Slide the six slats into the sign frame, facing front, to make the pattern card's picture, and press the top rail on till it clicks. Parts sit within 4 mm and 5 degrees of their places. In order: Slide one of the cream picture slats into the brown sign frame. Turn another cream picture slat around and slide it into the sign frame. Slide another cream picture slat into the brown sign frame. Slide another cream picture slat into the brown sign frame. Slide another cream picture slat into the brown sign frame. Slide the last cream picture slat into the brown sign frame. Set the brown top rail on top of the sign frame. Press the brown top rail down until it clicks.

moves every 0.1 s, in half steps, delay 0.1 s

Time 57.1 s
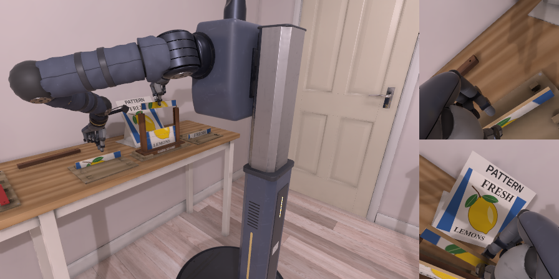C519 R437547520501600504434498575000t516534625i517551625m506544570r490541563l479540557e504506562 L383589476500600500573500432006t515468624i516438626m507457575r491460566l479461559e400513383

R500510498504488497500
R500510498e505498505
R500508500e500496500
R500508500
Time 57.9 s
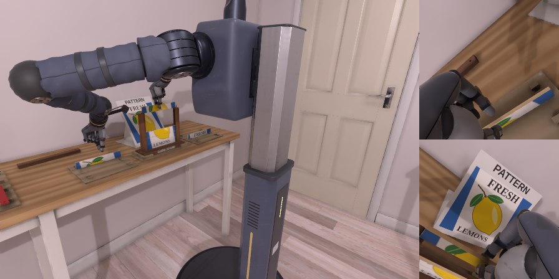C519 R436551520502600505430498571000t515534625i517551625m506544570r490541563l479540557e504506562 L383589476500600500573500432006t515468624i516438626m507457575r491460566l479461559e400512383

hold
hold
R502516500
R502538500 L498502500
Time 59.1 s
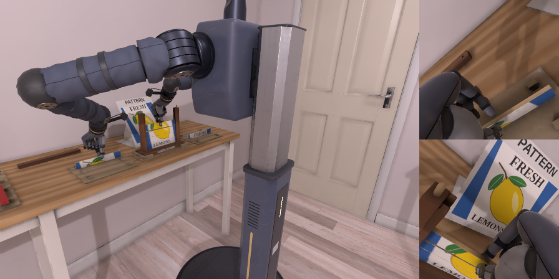C519 R437573520502600505429498571000t515534625i517551625m506544570r490541563l479540557e507518561 L381598478501600500574500432006t515468624i516438626m507457575r491460566l479461559e400517387

L500500500
Rt500504499 Lt500496500i500506500
Rt500501499 Lt500495500
R500500500t500499500 Lt500495500i501507500
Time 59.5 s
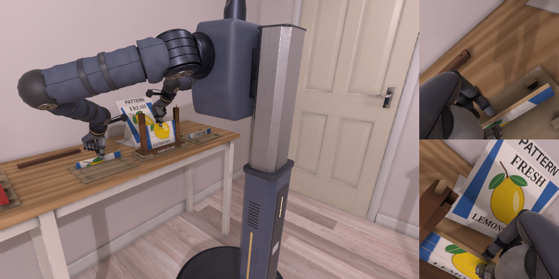C519 R437573520502600505429498571000t515534625i517551625m506544570r490541563l479540557e507518561 L381599478501600500574500433005t515467624i515439626m507457575r491460566l479461559e400517387

Rt500498500i500502501 Lt500495500i501507499
Rt500497500i499504501 Lt500495500
Rt500496500i499506501 Lt501497499m500500499
Rt500495500i498516501m500500502r500500502l500500501 Lm500500498r499500499l500500498
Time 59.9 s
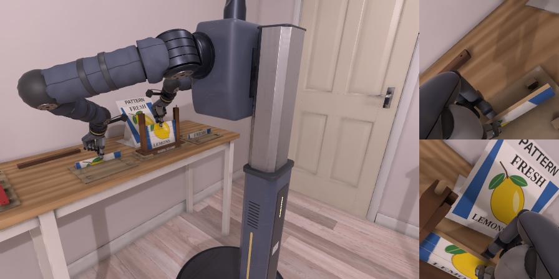C519 R437573520502600505429498571002t515532625i517552626m506544570r490541563l479540557e507518561 L380599478501600500574500433000t515463625i516445626m507457575r491460566l479461559e400517387

Rt500499500i499511500m500500503 Lm500500497r499499498
Rt500503500i499506499l500500502 Lt500497499
Ri500500499m500500502r500500502
Rt500503499
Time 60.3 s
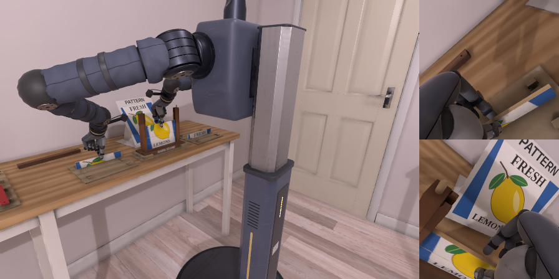C519 R437573520502600505429498571009t515529625i515562626m506544573r490541564l478540558e507518561 L380599478501600500574500433000t515463625i516446626m507457572r490459564l478461558e400517387

Rl500499501
Lm500500499r500500499l501500499
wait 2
R500482500l501500500 L500482500
R500460500 L500462500
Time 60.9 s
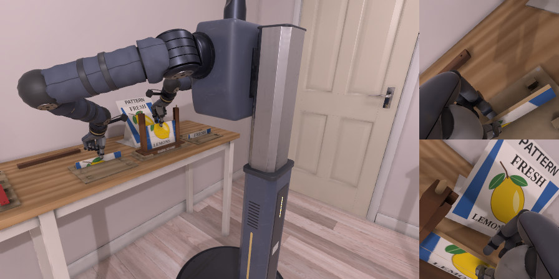C519 R437573520502600505429498571006t515532624i515562626m506544574r490541566l478539560e507518561 L381598478501600500574500433000t515463625i516446626m507457571r490459563l479461557e400517387

R500434500 L502446500
R502414502e496454509 L504434499
R510402508e503444514 L508424498
R520404518e516450517 L512418500500498500500
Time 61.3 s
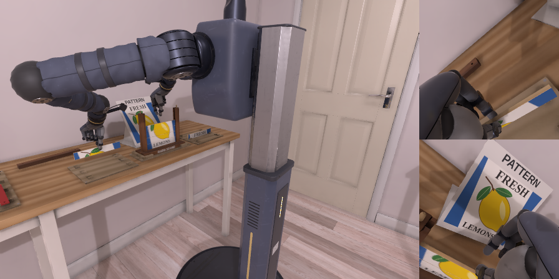C519 R437557521502600505429498571006t515532624i515562626m506544574r490541566l479539560e506511563 L381585478500600501574500433000t515463625i516446626m507457571r490459563l479461557e399513384

R539428541e550462533 L516408499498498502500
R558458563498498500500e582476540 L522400499498498502500
R571482577i500499500e609490545 L524394499498496500500
R576496580498498500500e620498536 L527396501496496501500
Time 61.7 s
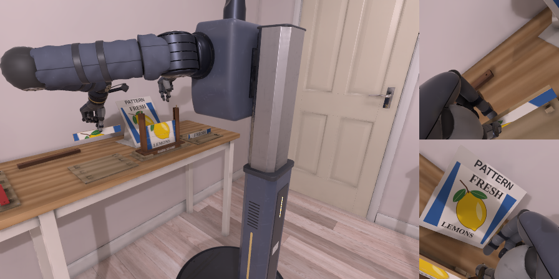C519 R446543531501600504429498570006t515532624i515562626m506544574r490541566l479539560e516503569 L385565478499600500575501434000t515463625i516446626m507457571r490459563l479461557e399505381

R576504578498498500500e624496525 L535400511
R571504577498498500500 L545410521498498500500
R571508577 L559434539498498500500
R571516577498498500500 L573458556498498500500e483476583
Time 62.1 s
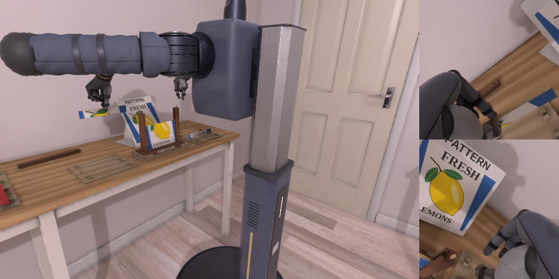C519 R462544549501600503428499569006t515532624i515561626m506544574r490541566l479539560e544502576 L393544481498600499577501436000t515463625i516446626m507457571r490459563l479461557e398498384

R566538574 L580480569498498500500e484480601
R561558565498498500500 L581496573e493486612
R547578549 L580504571
R534588538 L580504569
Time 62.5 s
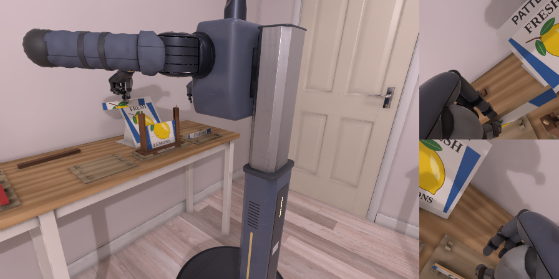C519 R476554564501600501427499568006t515532624i515561626m506544574r490541566l479539560e569503574 L410541496498600498577500436000t515463625i516446626m507457571r490459563l479461557e395494405

R527596531500498500500 L580504569
R524600526498498502500 L578504570498498500500
R523598524e513514493 L578504570e531496610
R521590522 L575504564e538492596
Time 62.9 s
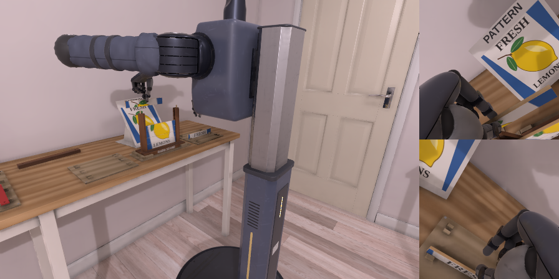C519 R482575571500600500426500567006t515532624i515561626m506544574r490541566l479539560e577508570 L428541512498600497578500437000t515463625i516446626m507457571r490459563l479461557e398494430

R516566517500498500500 L557506549
R510544510 L538512533
R503520504 L520520516
R500506498 L507526505
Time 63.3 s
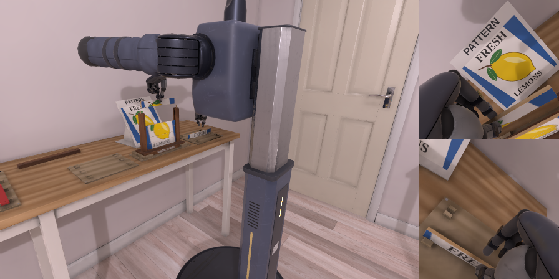C519 R485589574500600500425500567006t515532624i515561626m506544574r490541566l479539560e578511570 L439543522497600497578500437000t515463625i516446626m507457571r490459563l479461557e404494446

L500518500
R500498500
hold
hold
L500502498505500503500
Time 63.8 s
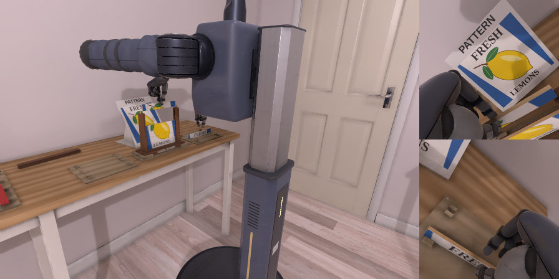C519 R485589574500600500425500567006t515532624i515561626m506544574r490541566l479539560e578511570 L439547522497600497578500437000t515463625i516446626m507457571r490459563l479461557e405496448

L499506496509500506500
L500506498
L500506500502502502500
L500508500
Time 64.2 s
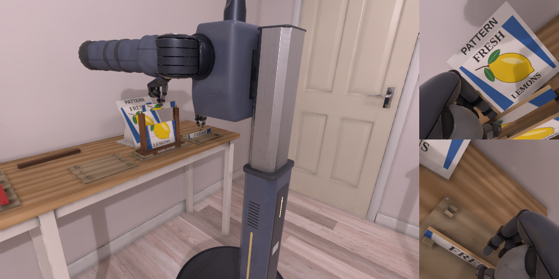C519 R485589574500600500425500567006t515532624i515561626m506544574r490541566l479539560e578511570 L439547522495600501578505437000t515463625i516446626m507457571r490459563l479461557e405497447

L500510498500500500500
L500512500
L500512500
hold
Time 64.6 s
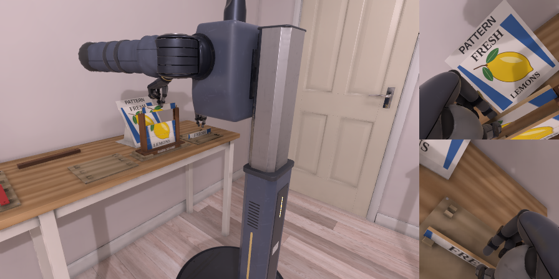C519 R485589574500600500425500567006t515532624i515561626m506544574r490541566l479539560e578511570 L439550522495600501577505437000t515463625i516446626m507457571r490459563l479461557e405499447

hold
hold
L500512498
R498502500 L500526498
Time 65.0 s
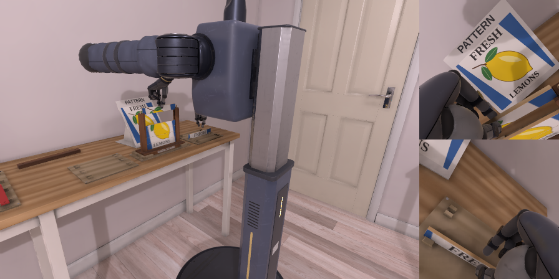C519 R485589574500600500425500567006t515532624i515561626m506544574r490541566l479539560e578511570 L439551522494600501577505437000t515463625i516446626m507457571r490459563l479461557e405499447

R493512508 L502538500
R488524513 L502546500e502518502
R488530511 L500540500
R491532508 L500530500
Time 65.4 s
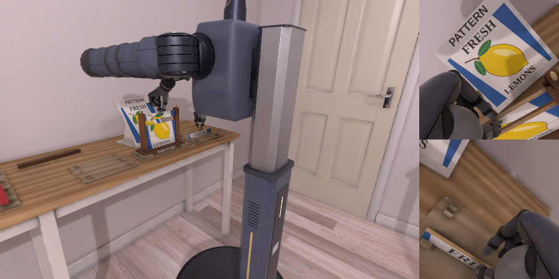C519 R483592576500600500425500567006t515532624i515561626m506544574r490541566l479539560e576512570 L439559522495600501577505437000t515463625i516446626m507457571r490459563l479461557e405503447

R496532503 L502522498502500500500
R500526500 L500516500
R502516498 L500508500
hold
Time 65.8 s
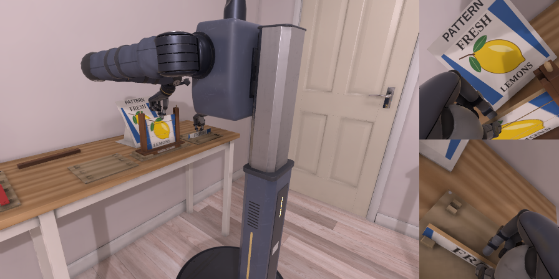C519 R483599576500600500425500567006t515532624i515561626m506544574r490541566l479539560e573515570 L439564522495600502577505437000t515463625i516446626m507457571r490459563l479461557e405506447

hold
Rt500503501i501495500 Lt501498499i500502499
Rt500504501i501494500 Lt500499500i500501500
Rt500505500i501493500 Lt500501500i500499500
Rt500506499i501493499 Lt500502500i500498500
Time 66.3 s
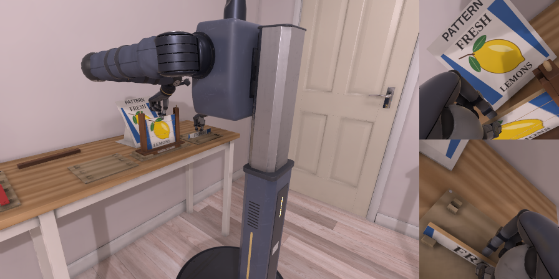C519 R483599576500600500425500567002t515534625i516558626m506544574r490541566l479539560e574515570 L439564522495600502577505437000t515464624i516445626m507457571r490459563l479461557e405506447

Rt500506499 Lt500504500i500497500
Rt500503499 Lt500504500i499494500
Rt500503499m500500498r500500498l500500498 Lt500504500i498487500m500500502r500500501l500500501
Lt500501500i498486499m500500503r500500502l500500502
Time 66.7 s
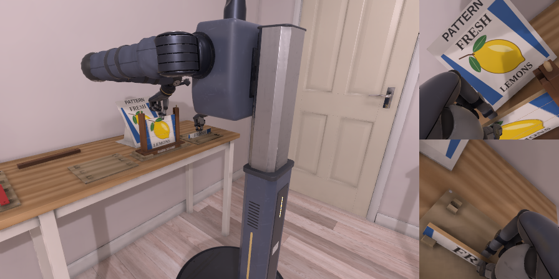C519 R483599576500600500425500567000t515537625i517554626m506544574r490541566l479539560e574515570 L439564522495600502577505437001t515467625i516445626m507457571r490459563l479461557e405506447

Rm500500497r500500497 Li499495498
Rl500500499 Li500501499r500500502l500500502
hold
Li500503500
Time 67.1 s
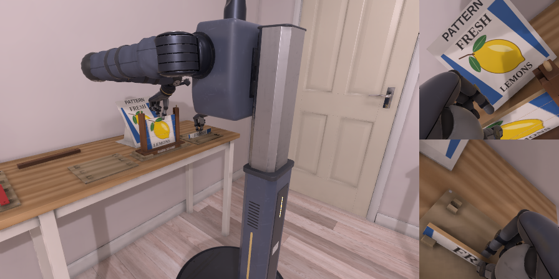C519 R483599576500600500425500567000t515536625i517554626m506544571r490541563l479539558e574515570 L439564522495600502577505437007t515468625i515436625m507457573r490459565l478461559e405506447

Lm499500501
Li500501500
hold
R500496500 L500498498
R500482500 L500482498
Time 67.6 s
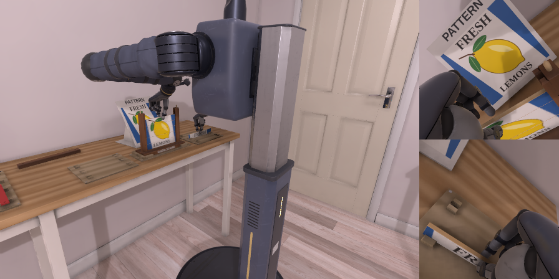C519 R483599576500600500425500567000t515536625i517554626m506544571r490541563l479539557e574515570 L439564522495600502577505437006t515468625i515439626m506457574r490459566l478461560e405506447

R500464500 L498462500
R500446498 L496436499
R500434498 L486418493e492450489
R497424495 L456424483500500502500
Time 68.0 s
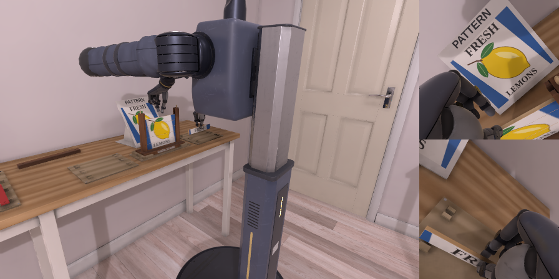C519 R483590576500600500426500567000t515536625i517554626m506544571r490541563l479539557e576512570 L438554521495600502577506437006t515468625i515439626m506457574r490459566l478461560e405502446

R496418491500502500500 L427444474t500503500i500496500
R493408487 L408474468502498502500t500511500i499488500
R491400486502502498500 L399496464
R491396486e500488502 L398506462502500502500e475500411
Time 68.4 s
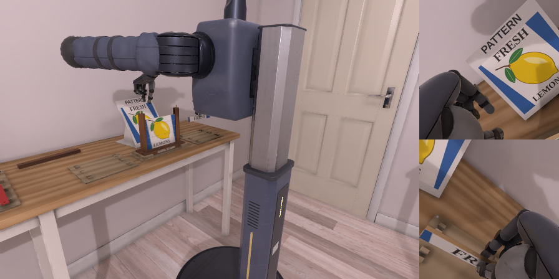C519 R482570574500600501426499568000t515536625i517554626m506544571r490541563l479539557e579507570 L422544515493600503578507438015t515474625i515432626m506456575r490459566l478461560e399495434

R490396484502502498500e491470508 L399506464502500502500i500497500e479500417
R482402473 L399506466503498504500e486504421
R469408461502502498500 L399508464e491506428
R454434444 L399514464502498502500e494506432
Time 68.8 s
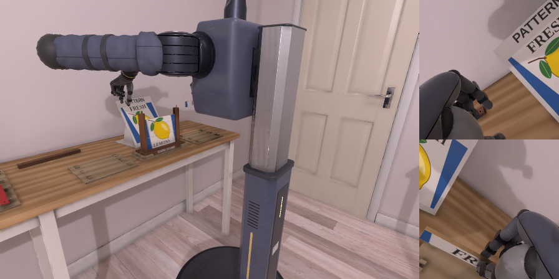C519 R479548569501600502427499569000t515536625i517554626m506544571r490541563l479539557e576501572 L399545507492600505578509438023t515479625i515427626m506456575r490459566l478461560e395496415

R439458431500502498500 L397518466502498502500e498508439
R431480422 L398526472e500510453
R430496421 L403536473503500504500
R430502421502500500500 L405544477
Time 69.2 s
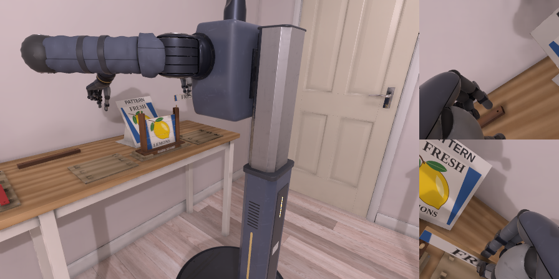C519 R466540554502600502428500569000t515536625i517554626m506544571r490541563l479539557e556499576 L377550500491599505578511439023t515479625i515427626m506456575r490459566l478461560e395497402

R430504419 L410552480502498502500
R428504419e380500482 L415562485502498502500
R430504421500502500500e384498473 L418568488
R433504424t502503499l500501499e390502464 L420570490502500502500
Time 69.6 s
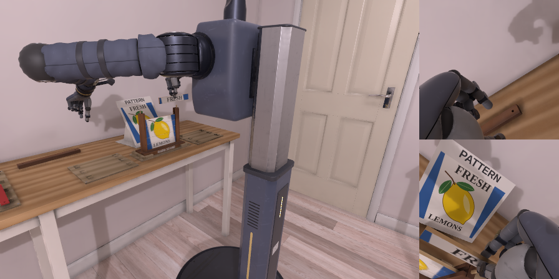C519 R450541536502600503428499570000t515536625i517554626m506544571r490541563l479539557e529500574 L357562496490599507579512440023t515479625i515427626m506456575r490459566l478461560e395502398

R438506427e402502459 L422572490
R451506443 L422570490503498504500
R467512460500500500500 L423572492503498504500
R484520481 L425568493
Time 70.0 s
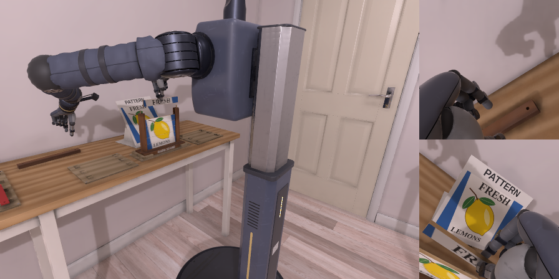C519 R438542521503600504429499570000t516536624i517554626m506544571r490541563l479540556e508500565 L339578493488599508579514440023t515479625i515427626m506456575r490459566l478461560e396509403

R495526495 L431562494502500502500
R500518500 L448546496
L467530499502498502500
L484516499
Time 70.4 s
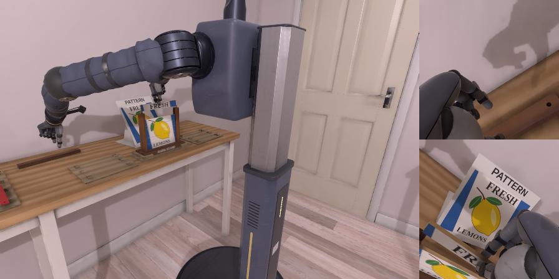C519 R437547520503600503429500570000t516536624i517554626m506544571r490541563l479540556e505503563 L326590491488599509579515440023t515479625i515427626m506456575r490459566l478461560e397516412

L496504501500500502500
L500500502
hold
hold
